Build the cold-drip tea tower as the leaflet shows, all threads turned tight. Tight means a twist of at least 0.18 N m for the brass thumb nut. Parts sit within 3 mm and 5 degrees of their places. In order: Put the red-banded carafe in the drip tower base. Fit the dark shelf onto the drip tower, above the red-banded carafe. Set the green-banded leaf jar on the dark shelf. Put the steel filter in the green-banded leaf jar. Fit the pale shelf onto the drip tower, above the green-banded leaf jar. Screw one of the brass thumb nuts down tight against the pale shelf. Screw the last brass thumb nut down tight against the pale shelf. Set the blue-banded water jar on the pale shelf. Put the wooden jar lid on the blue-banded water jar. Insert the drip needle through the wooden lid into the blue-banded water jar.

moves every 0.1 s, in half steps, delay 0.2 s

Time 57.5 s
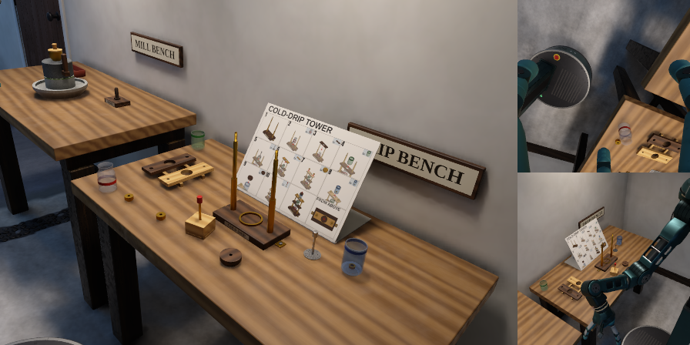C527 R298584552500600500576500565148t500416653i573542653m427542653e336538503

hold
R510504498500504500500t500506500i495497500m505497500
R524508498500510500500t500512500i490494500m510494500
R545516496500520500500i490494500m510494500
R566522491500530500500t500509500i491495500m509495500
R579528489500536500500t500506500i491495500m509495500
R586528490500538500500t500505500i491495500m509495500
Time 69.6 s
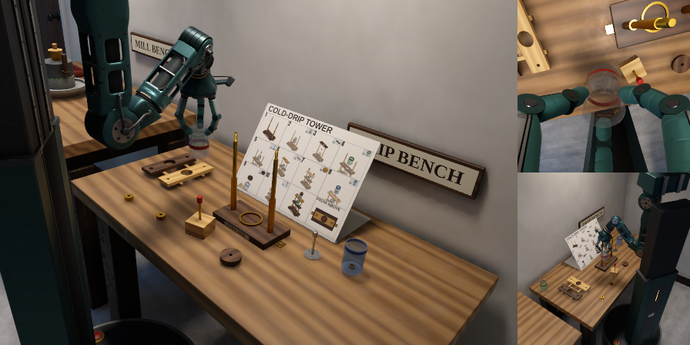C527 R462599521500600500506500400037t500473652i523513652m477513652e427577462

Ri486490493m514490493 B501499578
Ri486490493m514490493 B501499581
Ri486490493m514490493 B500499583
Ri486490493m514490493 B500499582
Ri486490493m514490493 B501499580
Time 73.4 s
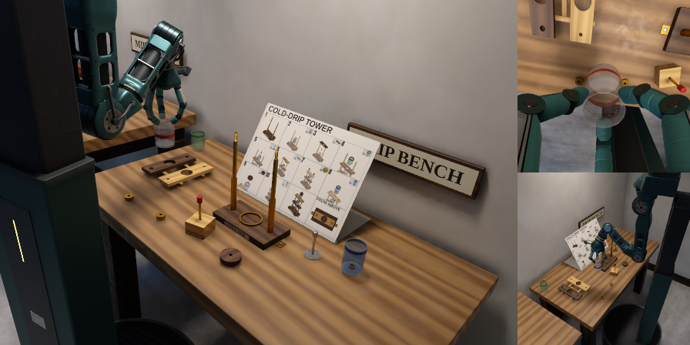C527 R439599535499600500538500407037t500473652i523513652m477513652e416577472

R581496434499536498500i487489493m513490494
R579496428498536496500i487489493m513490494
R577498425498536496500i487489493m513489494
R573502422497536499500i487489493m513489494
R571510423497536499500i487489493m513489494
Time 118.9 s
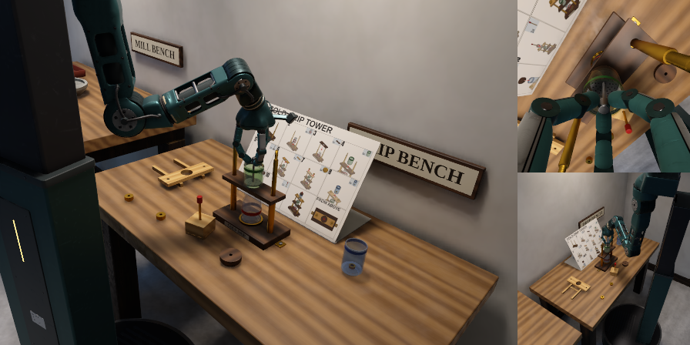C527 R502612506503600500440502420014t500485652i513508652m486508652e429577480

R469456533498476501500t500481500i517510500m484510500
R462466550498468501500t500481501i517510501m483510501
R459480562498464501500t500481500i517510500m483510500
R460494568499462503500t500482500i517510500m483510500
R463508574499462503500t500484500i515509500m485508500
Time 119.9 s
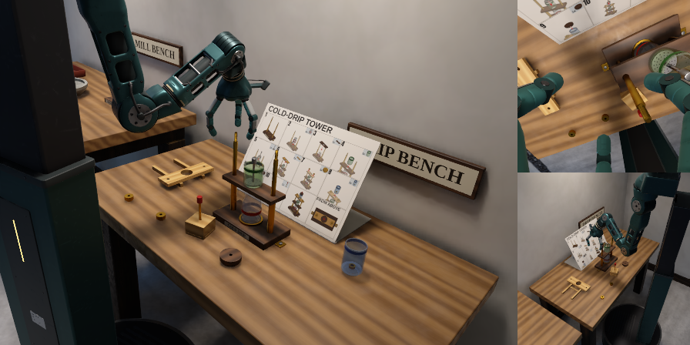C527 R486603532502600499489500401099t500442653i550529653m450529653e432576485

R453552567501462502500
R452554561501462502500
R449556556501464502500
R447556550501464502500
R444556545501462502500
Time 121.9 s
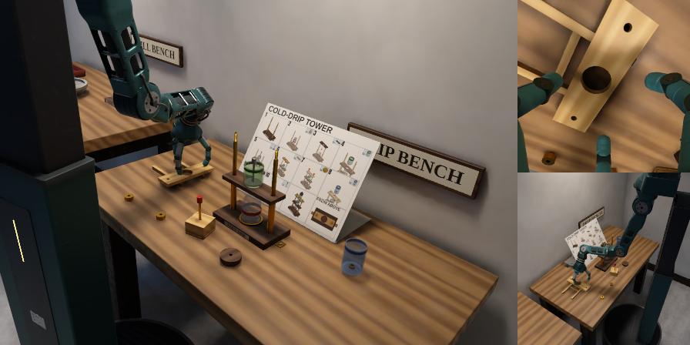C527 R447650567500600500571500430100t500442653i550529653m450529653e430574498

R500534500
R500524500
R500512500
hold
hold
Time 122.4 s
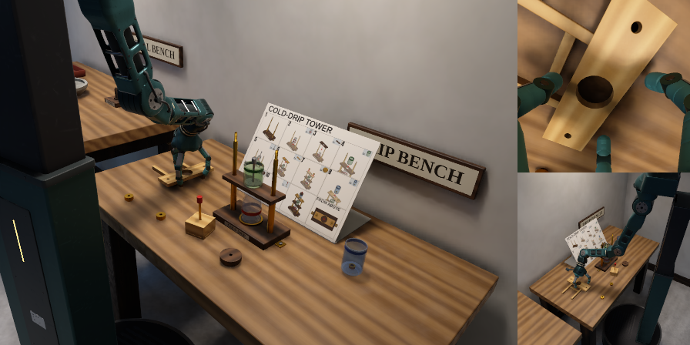C527 R447658567500600500572500431100t500442653i550529653m450529653e432573502

Rt500503500i498499500m502499500
Rt500509500i493496500m507496500
Rt500512500i490494500m510494500
Rt500510500i490494500m510494500
Rt500498500i490494500m510494500
Rt500502499i497498499m503498499
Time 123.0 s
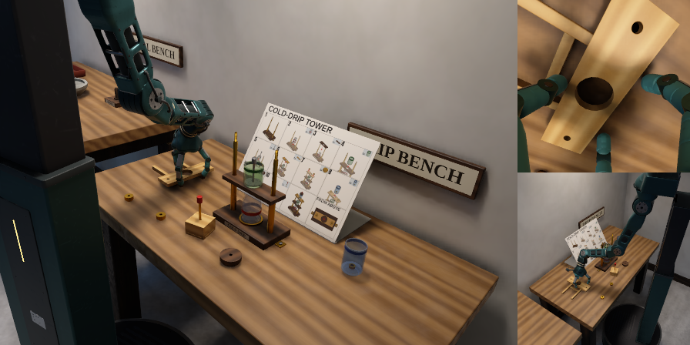C527 R447659567500600500572500430087t500449653i545526653m455526653e432573502

Rt500510498i491495498m509495498
Rt500518497i484491496m516491496
Rt500518497i482489495m518490495
Rt500522496i480489494m519489495
R500496500i484491495m516491495
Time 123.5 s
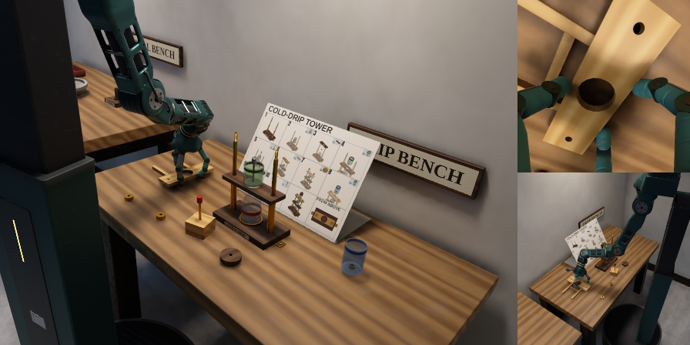C527 R447659567500600500572500430072t500451652i537521652m464521652e432573502

R500480500500502500500i486492496m513492496
R503460496500508500500i488492496
R510440488500520500500
R519426480500530500500i488492496m512492496
R524420473500536500500i489491496m511491496
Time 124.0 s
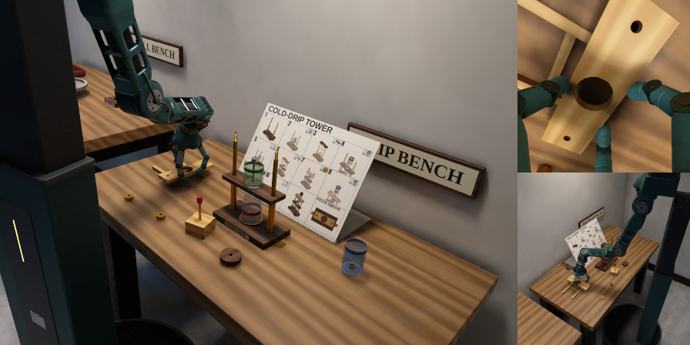C527 R448655567500600500570500429066t500450653i532518651m468518651e431574499

R529420468500538500500i489491496m511491496
R531422467500538500500i489491496m511490496
R533422466500538500500i489490496m511490496
R535420463500538500500i490490496m511490496
R538420459498538501500i490490496m510489496
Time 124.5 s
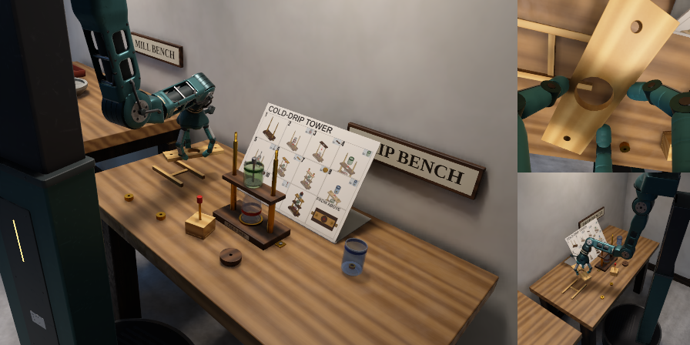C527 R454634559500600500544500410066t500450653i532518651m468519651e426577488

R542422458498538501500i490489496m510489496
R544422454497538499500i490489496m510489496
R547422450499538498500i490489496m510488496
R546424449500536500500t500524495i491488496m509488496
R549428445498536501500i491488496m509488496
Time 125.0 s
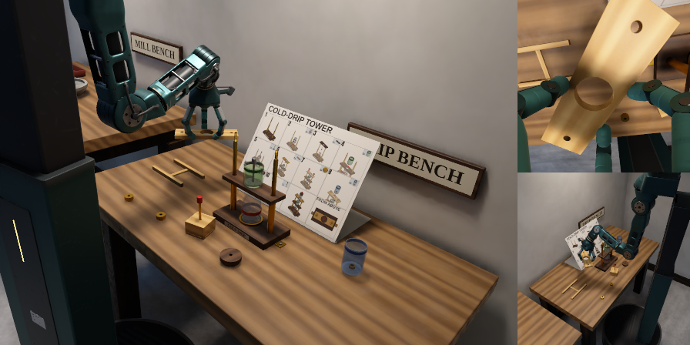C527 R465612548500600500509500400066t500450653i532518651m468519651e425577484

R553430441497538499500i491488496m509488496
R556436437497538499500i491488497m509488497
R557442434498538501500i492488497m509487497
R556452433500538500500i492487497m508487497
R556462428499538498500i492487496m508487496
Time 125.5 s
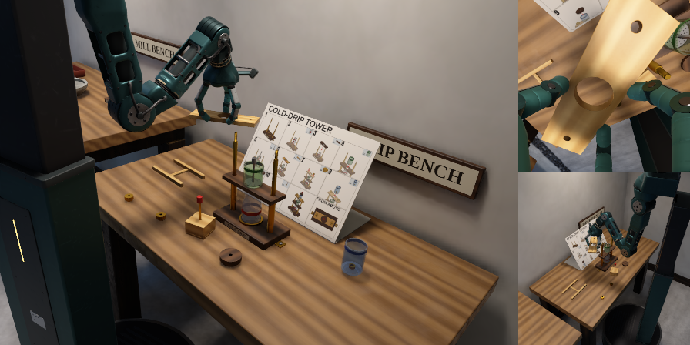C527 R478593532500600500474500404066t500450653i532518651m468519651e431576486

R555478426497536499500i492487496m508487496
R553494425497536499500i492487497m508487497
R546516431498534501500i493487497m507487497
R537534440500530500500i493487497m507487497
R522540463499518498500i493487497m507487497
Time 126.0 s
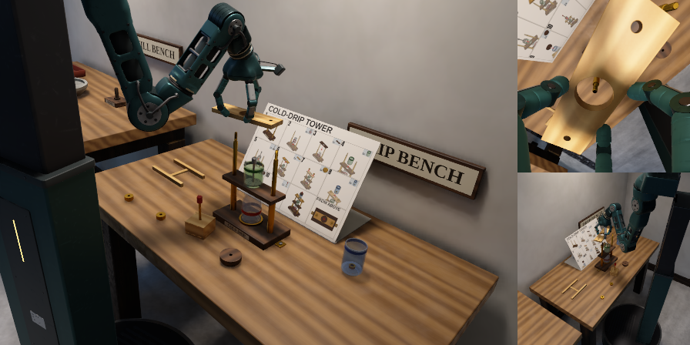C527 R493585513500600500442500419066t500450653i532518651m468519651e439575484

R508536485i493487497m507487497
R501522497497502499500i494487497m507486497
Ri494486497m506486497
Ri494486497m506486497
Ri494486497m506486497
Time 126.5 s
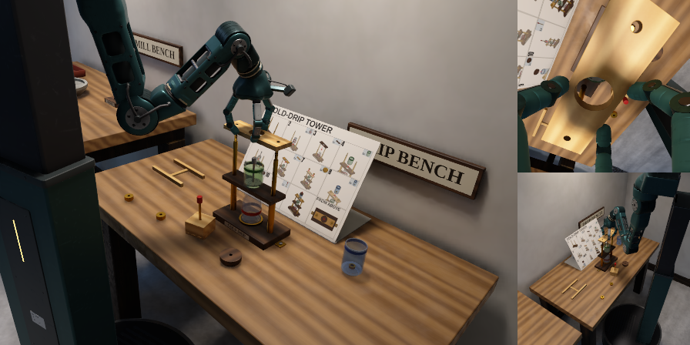C527 R499593504499600500430499428066t500450653i532519651m468519651e435576481

Ri495486497m506486497
R497504499502500499500i495486497m506486497
R497508499503500496500i495486497m506486497
R498510501503500496500i495486497m506486497
R498510501i495486497m506486497
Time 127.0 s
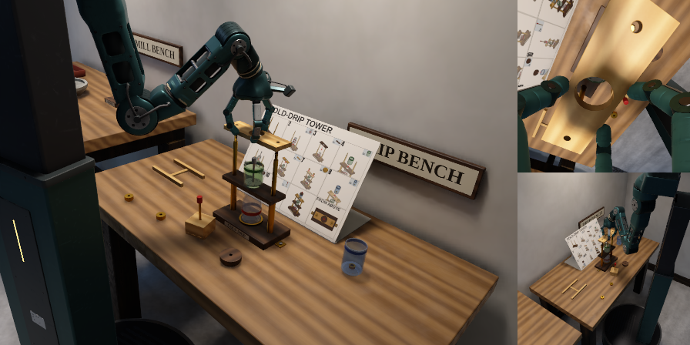C527 R498594504500600500430500428066t500450653i532519651m468519651e435576481

R500510500502500499500i495486497m506486497
R500510500i495486497m506486497
R500510500i495486497m506486497
R500510500i495486497m505486497
R500510500i495486497m505486497
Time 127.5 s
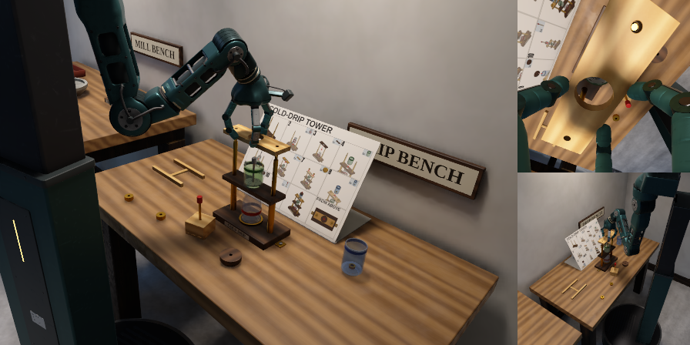C527 R498597504501600502430502428066t500450653i532519651m468519651e431577480

R499510498i495486497m506486497
R500510500i495486497m506486497
R500510500i495486497m506486497
R500510500i495486497m505486497
R500510500i495486497m505486497
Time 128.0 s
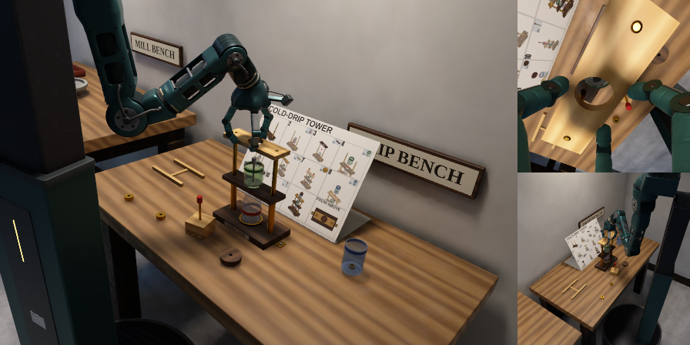C527 R498600504501600502430502428066t500450653i532519651m468519651e430577480

R500510500i495486497m506486497
R500510500i495486497m506486497
Ri495486497m506486497
Ri495486498m505486497
Ri495486498m505486497
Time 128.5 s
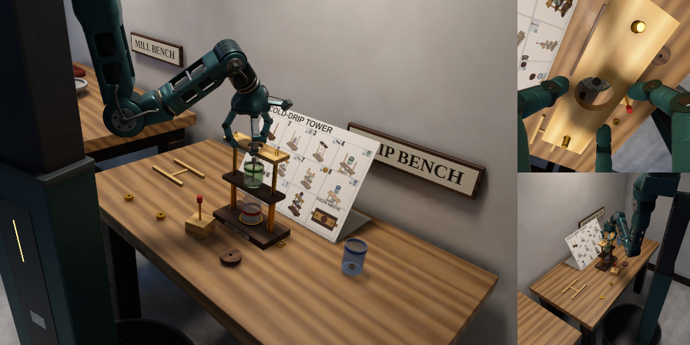C527 R498603504501600502430502428066t500450653i532519651m468519651e428577479

Ri495486497m505486497
R500502500t500518497i496490498m504490498
R500500500t500506499i499496499m501496499
Rt500499500i501500500m499500500
R500498500t500499500i501501500m499501500
R500494500t500499500i502501500m498501500
R500480500t500499500i503501500m498501500
R496464502500498500500t500496500i507504500m493504500
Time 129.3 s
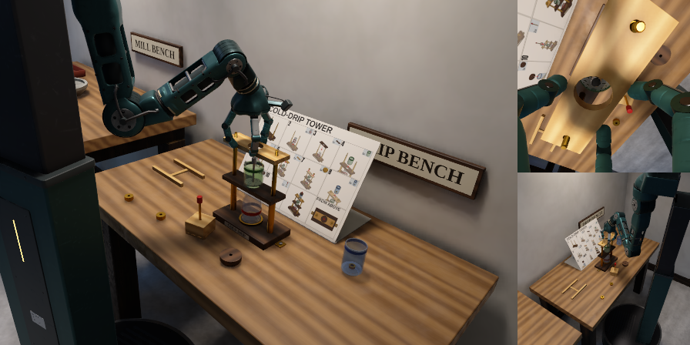C527 R498602504501600502430502428070t500447653i533519651m467519651e428577479

R488454508500490500500t500493500i513508501m486508501
R475450517500482500500t500495500m488507501
R459460525500474500500t500499500
R449474532498466501500t500503500
R444486536498462501500t500504500
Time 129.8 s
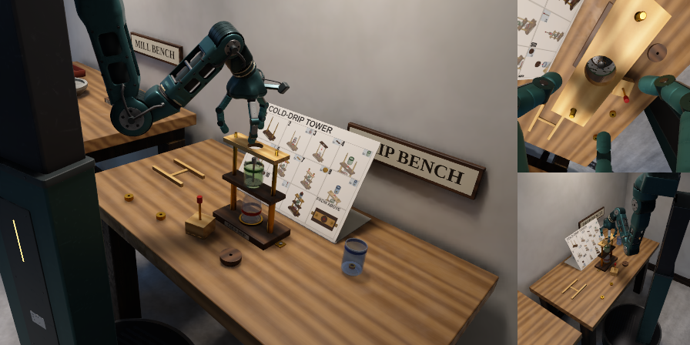C527 R494592506502600502437503422093t500441653i545526652m454526652e432576480

R445494538500462500500
R444502536500462500500
R446508535500462500500
R446512535501462502500
R446514535501464502500
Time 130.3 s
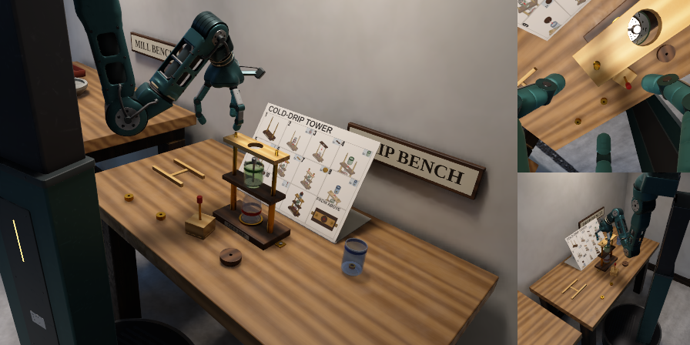C527 R479590516502600501468502405093t500445653i547527652m453527652e428577481

R448518534500462500500
R447520533500462500500
R446522531500462500500
R448526530500464500500
R450528529499464503500
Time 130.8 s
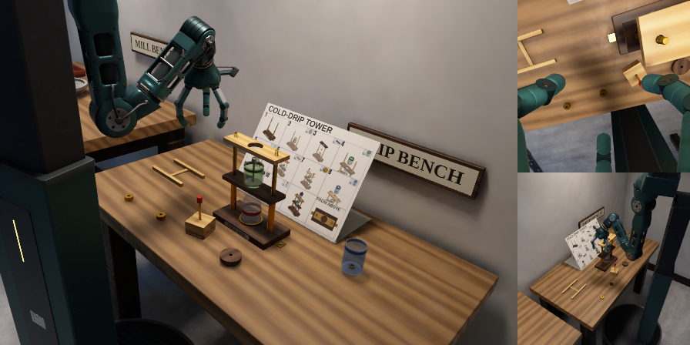C527 R465594525502600501503501400093t500445653i547527652m453527652e421577479

R449528527499462503500
R451530526500462500500
R451532524500462500500
R451534522501462502500
R451534522501464502500
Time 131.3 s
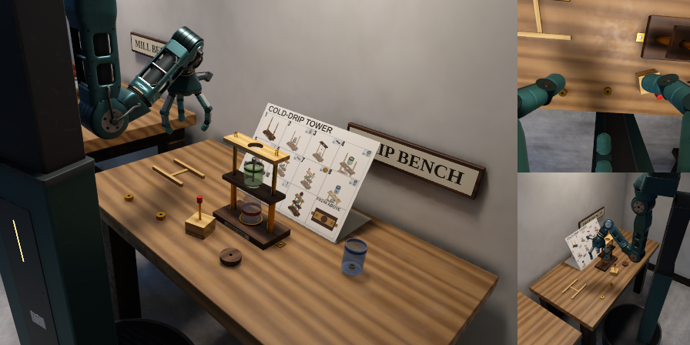C527 R451602532501600500538500407093t500445653i547527652m453527652e417577475

R451536519500464500500
R452538516500462500500
R453538514501462502500
R454538511501462502500
R456540510500464500500
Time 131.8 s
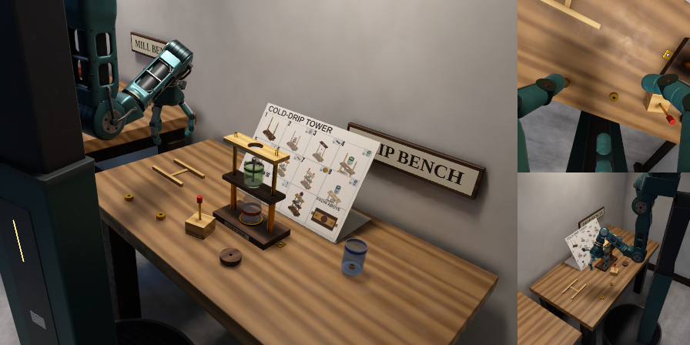C527 R438612538501600500568499426093t500445653i547527652m453527652e416577472

R455542508500464500500
R456542506501462502500
R456544501501462502500
R459544498500462500500
R460546495500464500500
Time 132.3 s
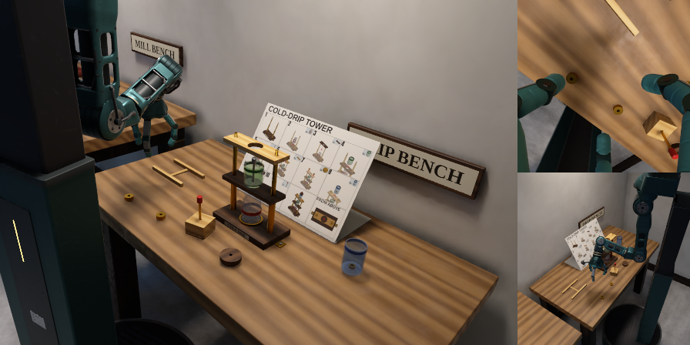C527 R426623540501600501589500454093t500445653i547527652m453527652e417577471

R461548492501464502500
R461548488499462503500
R463550483498462501500
R465552479500464500500
R470554475500466500500
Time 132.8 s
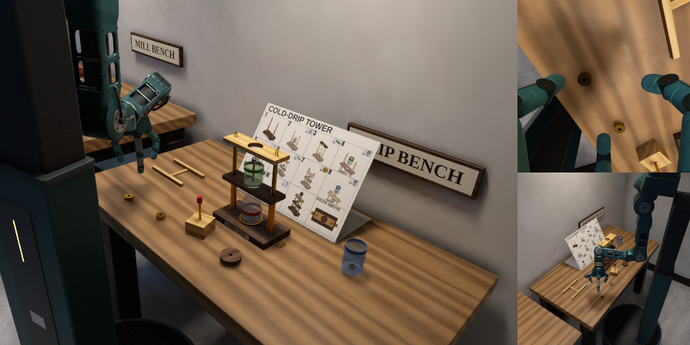C527 R415636538500600500599500488093t500445653i547527652m453527652e418577471

R473554473500470500500
R484548481500480500500
R495536489501490502500
R498520496
hold
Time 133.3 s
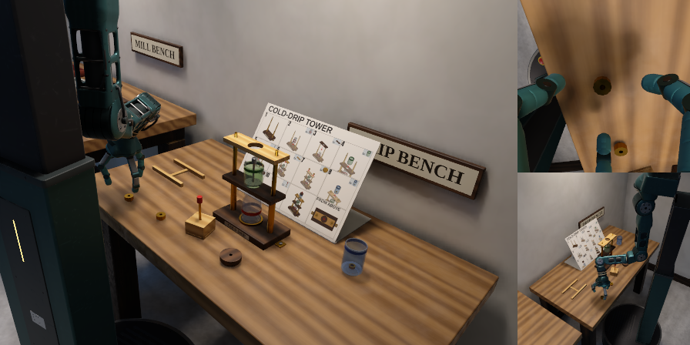C527 R408650532501600500599499514093t500445653i547527652m453527652e418577470

hold
hold
R502510499498500501500t500505500i495497500m505497500
R502524499t500511500i490494500m510494500
R501536502t500512500i489494500m511494500
R501540502t500512500i490494500m510494500
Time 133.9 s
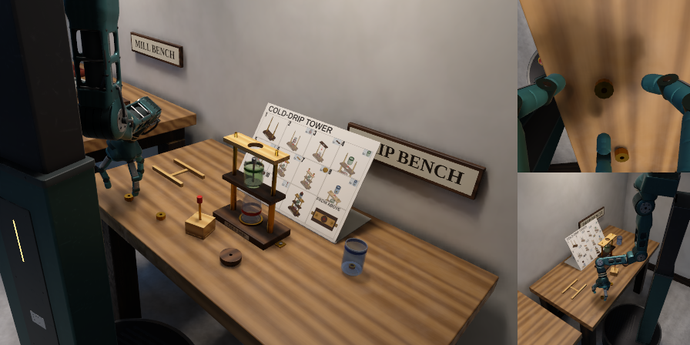C527 R408653531500600500599500515091t500446653i547527652m453527652e418577471

R500534500t500512500i490494500m510494500
R500524500t500512500i490494500m510494500
R500512500t500503499i497498499m503498499
Rt500508498i490494497m510494497
Rt500503500i497498500m503498500
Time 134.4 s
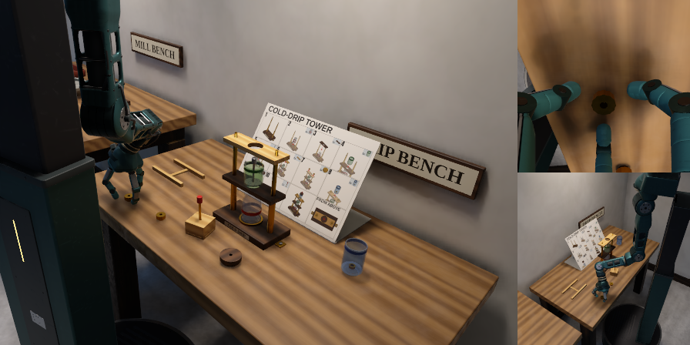C527 R408662532500600500599500514055t500465653i531518652m469518652e419577474

Rt500505499i495497499m505497499
Rt500509498i490494497m510494497
Rt500501500i500500501m500500501
Rt500499501
Rt500501502i500500503m500500503
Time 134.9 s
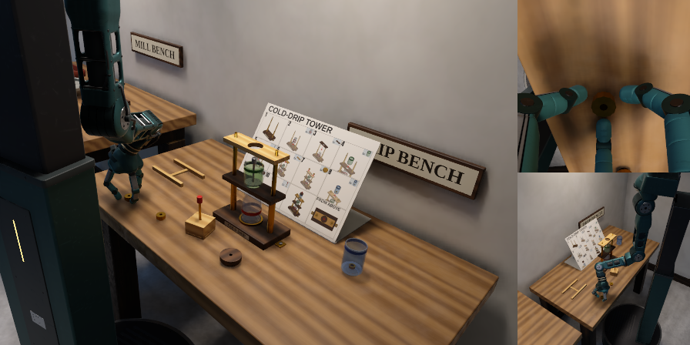C527 R408662532500600500599500515038t500472651i523513651m477513651e419577474

Rt500509501i493496501m507496501
Rt500511500i491495500m509495500
Rt500504499i494496498m506496498
Rt500507496i489494494m511494494
Rt500511494i484491491m516491491
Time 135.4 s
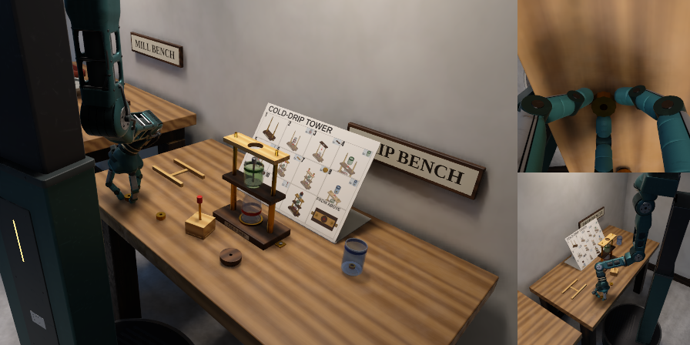C527 R408662531500600500599500515025t500479653i518511653m482511653e419577474

hold
Rm514492493
R500496500i486492493
R503480501499502498500
R509460505499506498500
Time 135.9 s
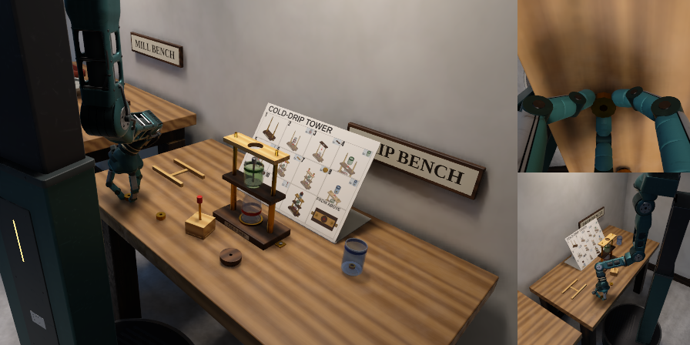C527 R408662531500600500599500515022t500481651i517510651m484509651e419577474

R528440513500516500500
R552428519498528501500
R570428526498534501500
R580434528500536500500
R586442527499538498500
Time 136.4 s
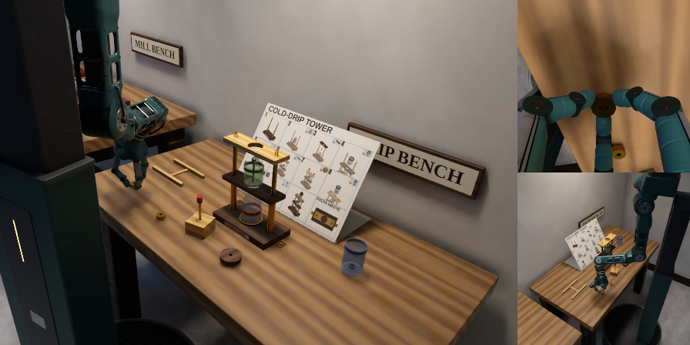C527 R414650534500600499600500503022t500481651i517510651m484509651e418577472

R590446525499538498500
R594448523499538498500
R595450521499538498500
R597452517499536498500
R599454516499536498500
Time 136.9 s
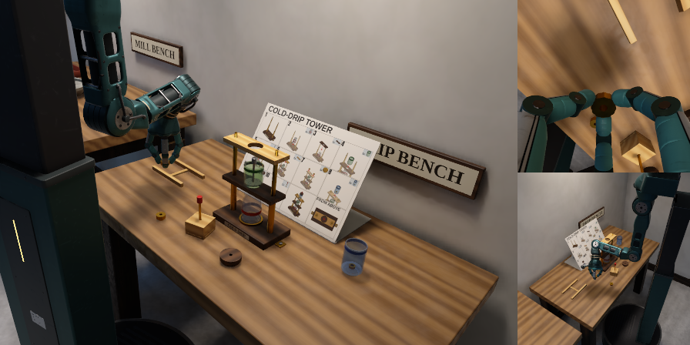C527 R438634541499600499595500468022t500481651i517510651m484509651e420577479

R598456514499536498500
R600456514501534497500
R601456511501534497500
R601458506499534498500i487491493m513491493
R602458504500534500500i487491493m513491493
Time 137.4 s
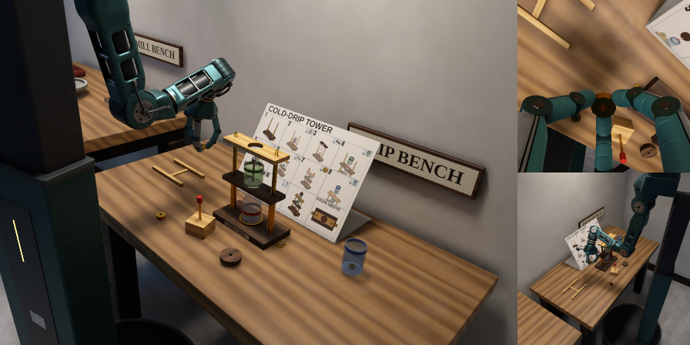C527 R465621545500600499579500438022t500481651i517510651m484509651e432576490

R602456504500532500500i487491493m513491493
R601456502499532498500i487491493m513491493
R602456499499532498500i487491493m513491493
R600456496501530497500i487490493m513491493
R598454492501530497500i487490493m513491493
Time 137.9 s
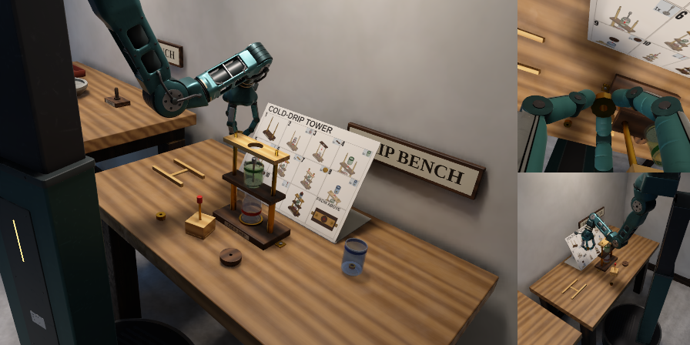C527 R492610546499600499555500417022t500481651i517510651m484509651e449570497

R597452489499530498500i487490493m513491493
R598450486499530498500i487490493m513491493
R590450483500528500500i487490493m513491493
R578454482502524499500i487490493m513491493
R556464486501518497500i487490493m513491493
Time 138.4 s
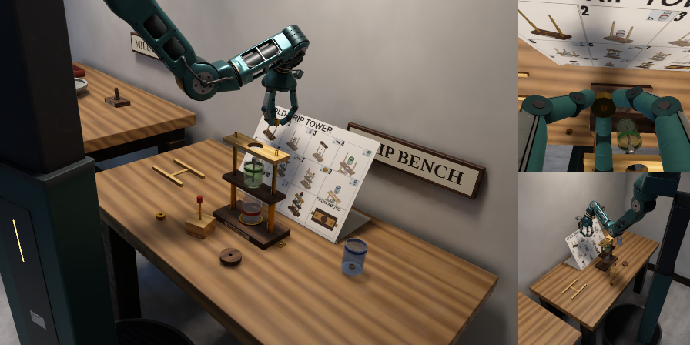C527 R519597544500600499530499404022t500481651i516510651m484509651e468559501

R535476490499512498500i487490492m513491493
R515486495i487490492m513490493
R504496498i487490492m513490493
Ri487490493m513490493
Ri487490493m513490493
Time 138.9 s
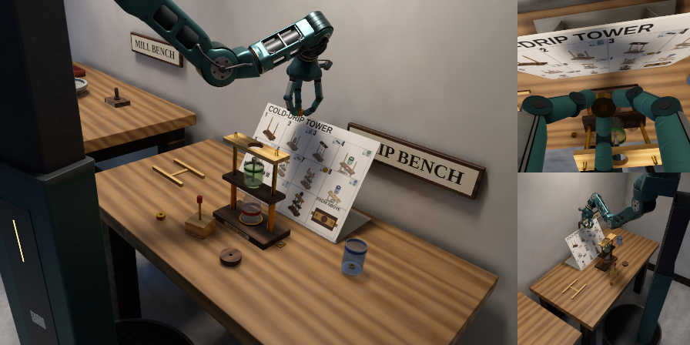C527 R533589540500600499515499401022t500481651i516509651m484509651e477551500

Ri487490493m513490493
Ri487490492m513490492 B500500506
Ri487490492m512490492 B500500516
Ri487490492m512490492 B500500528
R497498503i487490493m512490493 B500500539
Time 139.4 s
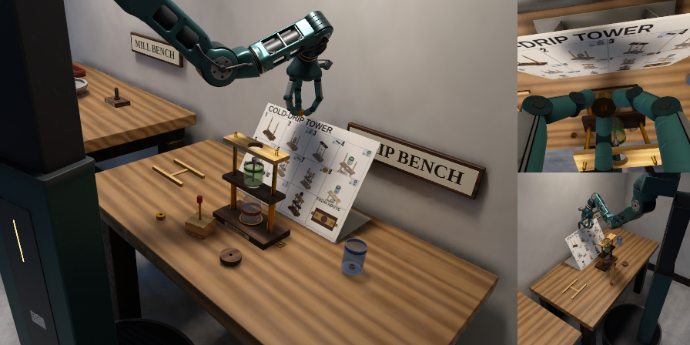C527 R533589541500600499516499401022t500481651i516510652m484509652e477551501

Ri488490492m512490493 B500500549
Ri488489492m512490493 B500500557
R498500501i488489492m512490493 B500500564
Ri488489493m512490493 B500500571
Ri488489493m512490493 B500500575
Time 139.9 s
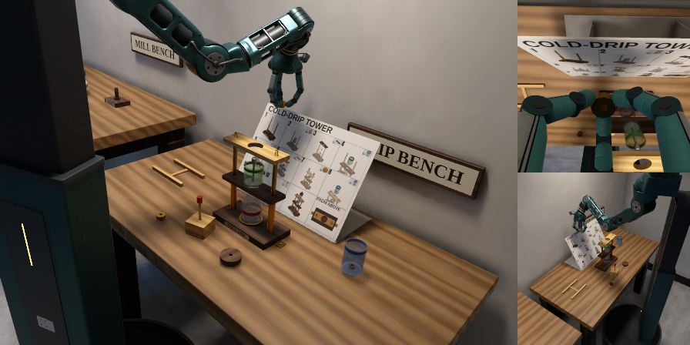C527 R518589559500600499531499405021t500481651i516509651m484509651e470551511

Ri488489493m512490493 B500500578
Ri488489493m512490493 B500500579
Ri488489492m512490493 B500500579
Ri488489492m512490493 B500500577
R500498500i488489492m512490493 B500500573
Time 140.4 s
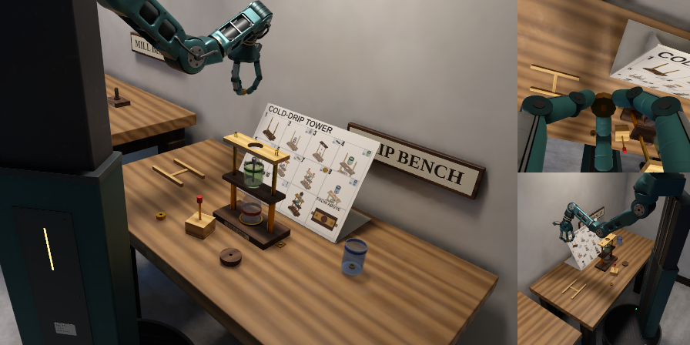C527 R486589586500600499556499417022t500481651i516509651m484509651e453551525

Ri488489493m512490493 B500500567
Ri488489493m512489493 B500500560
Rt500511495i488489493m512489493 B500500552
Ri488489493m512489493 B500500542
R502500499i488489493m512489493 B500500531
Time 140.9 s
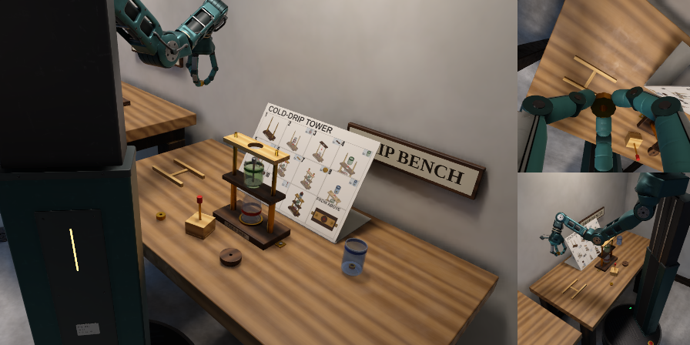C527 R451589602501600499576499435021t500481651i516509651m484509651e434551535

Ri488489493m512489493 B500500521
R503500499i488489493m512489493 B500500510
R503500499i488489493m512489493 B495500499
Ri488489493m512489493 B485500491
Ri488489493m511489493 B473500484
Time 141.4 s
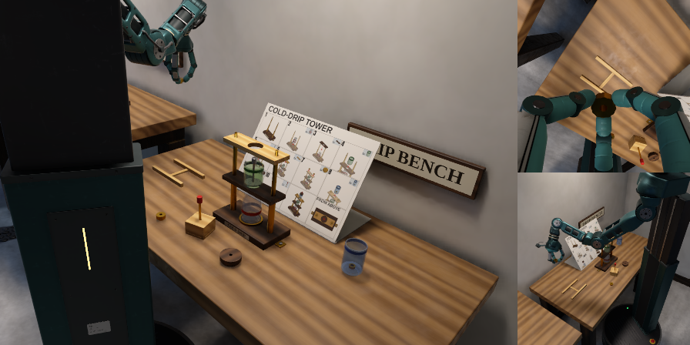C527 R435589605501600500582499443022t500481651i516510651m484509651e426551537

Ri488489493m511489493 B462501478
R506492489i488489493m511489493 B452501472
Ri488489493m511489493 B444502468
Ri488489493m511489493 B439502466
Ri488489493m511489493 B436502464
